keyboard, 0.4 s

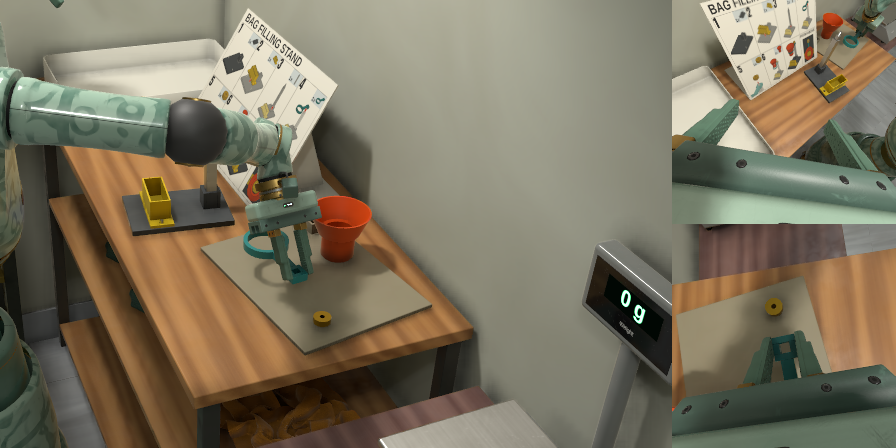R 7 930 1356, 29 83 -48, -85 0 -53, 28. L -463 694 1936, 72 63 -27, -39 4 -92, 110. Camera 1003, 4 52 85, 100 -8 0

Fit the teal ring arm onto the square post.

R> a43 r35 w56 i3 q16 j1 x10
